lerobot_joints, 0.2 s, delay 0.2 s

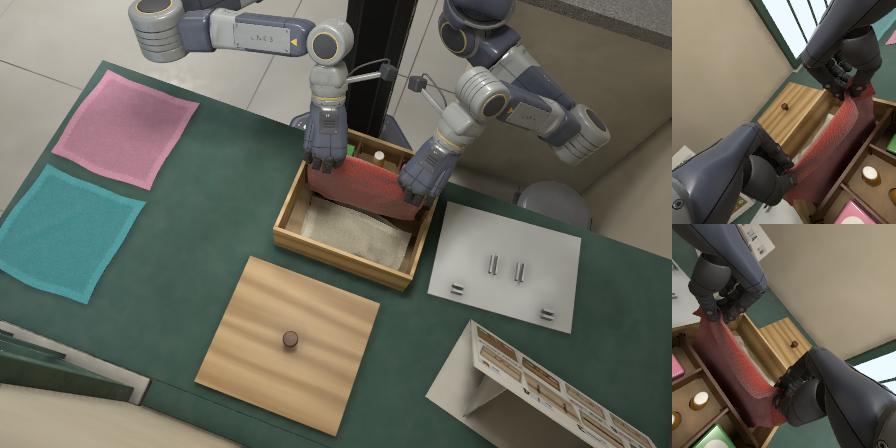R joints 14 103 -75 106 71 -90 72, 419 45 212, -1 0 -100, 94 34 -1, 1, tips 16 34 124, 22 50 126, 4 48 126, -13 47 122, -27 49 109. L joints 61 81 -55 120 78 -94 31, 422 201 211, 0 0 -100, -94 34 0, 0, tips 16 -30 123, 21 -46 124, 3 -44 124, -12 -45 120, -27 -49 109. Torso joints 500. Base. Camera 891 154 1130, -36 -6 -93, -33 94 7
{"right_j1.pos": 14.2, "right_j2.pos": 102.6, "right_j3.pos": -74.8, "right_j4.pos": 105.9, "right_j5.pos": 71.2, "right_j6.pos": -90.0, "right_j7.pos": 71.7, "right_grip.pos": 1, "right_thumb_x.pos": 15.6, "right_thumb_y.pos": 33.6, "right_thumb_z.pos": 123.5, "right_index_x.pos": 21.7, "right_index_y.pos": 50.2, "right_index_z.pos": 125.6, "right_middle_x.pos": 3.8, "right_middle_y.pos": 48.1, "right_middle_z.pos": 126.1, "right_ring_x.pos": -12.9, "right_ring_y.pos": 47.3, "right_ring_z.pos": 121.9, "right_little_x.pos": -27.2, "right_little_y.pos": 48.9, "right_little_z.pos": 109.1, "left_j1.pos": 61.3, "left_j2.pos": 81.0, "left_j3.pos": -55.0, "left_j4.pos": 119.9, "left_j5.pos": 78.1, "left_j6.pos": -94.1, "left_j7.pos": 31.1, "left_grip.pos": 0, "left_thumb_x.pos": 16.1, "left_thumb_y.pos": -30.3, "left_thumb_z.pos": 123.4, "left_index_x.pos": 21.1, "left_index_y.pos": -46.2, "left_index_z.pos": 124.3, "left_middle_x.pos": 3.0, "left_middle_y.pos": -44.4, "left_middle_z.pos": 124.4, "left_ring_x.pos": -11.6, "left_ring_y.pos": -44.9, "left_ring_z.pos": 119.6, "left_little_x.pos": -27.0, "left_little_y.pos": -49.2, "left_little_z.pos": 109.4, "t1.pos": 499.8, "forward.pos": 0.0, "left.pos": 0.0, "turn_left.pos": 0.0}

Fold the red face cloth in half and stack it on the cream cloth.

{"right_j1.pos": 14.8, "right_j2.pos": 100.1, "right_j3.pos": -77.4, "right_j4.pos": 102.3, "right_j5.pos": 68.3, "right_j6.pos": -86.3, "right_j7.pos": 67.9, "right_grip.pos": 0, "right_thumb_x.pos": 19.5, "right_thumb_y.pos": 68.3, "right_thumb_z.pos": 107.1, "right_index_x.pos": 18.5, "right_index_y.pos": 26.7, "right_index_z.pos": 114.2, "right_middle_x.pos": 5.5, "right_middle_y.pos": 37.4, "right_middle_z.pos": 119.2, "right_ring_x.pos": -12.8, "right_ring_y.pos": 47.8, "right_ring_z.pos": 121.7, "right_little_x.pos": -28.0, "right_little_y.pos": 49.5, "right_little_z.pos": 109.1, "left_j1.pos": 59.3, "left_j2.pos": 78.9, "left_j3.pos": -58.6, "left_j4.pos": 115.9, "left_j5.pos": 73.5, "left_j6.pos": -91.2, "left_j7.pos": 28.2, "left_grip.pos": 0, "left_thumb_x.pos": 20.0, "left_thumb_y.pos": -65.4, "left_thumb_z.pos": 107.3, "left_index_x.pos": 18.1, "left_index_y.pos": -27.1, "left_index_z.pos": 113.8, "left_middle_x.pos": 5.5, "left_middle_y.pos": -36.4, "left_middle_z.pos": 119.6, "left_ring_x.pos": -11.5, "left_ring_y.pos": -45.4, "left_ring_z.pos": 119.6, "left_little_x.pos": -27.1, "left_little_y.pos": -49.2, "left_little_z.pos": 109.4, "t1.pos": 500.5, "forward.pos": 0.0, "left.pos": 0.0, "turn_left.pos": 0.0}
